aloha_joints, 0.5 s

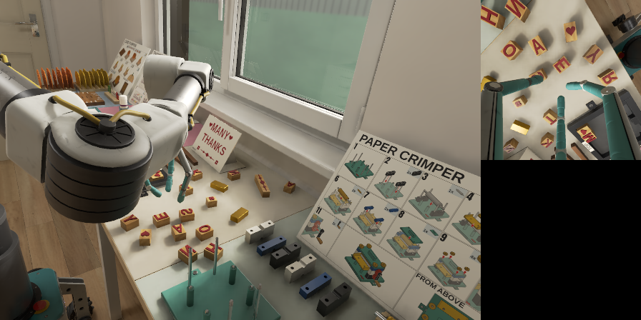R joints 51 62 -53 119 -108 97 118, 410 -243 66, 0 0 -100, -37 93 0, 41, tips 0 -45 200, 15 9 199, -15 9 200. Torso joints 313. Base. Camera 139 -860 495, 56 70 -44, 80 -59 9
[0.893, 1.085, -0.932, 2.069, -1.882, 1.686, 2.054, 0.23, 0.000, -0.045, 0.200, 0.015, 0.009, 0.199, -0.015, 0.009, 0.200, 0.313, 0.000, 0.000, 0.000]

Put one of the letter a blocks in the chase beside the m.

[0.762, 1.290, -0.865, 2.030, -1.834, 1.538, 2.395, 0.23, 0.000, -0.045, 0.200, 0.016, 0.010, 0.199, -0.016, 0.010, 0.200, 0.313, 0.000, 0.000, 0.000]
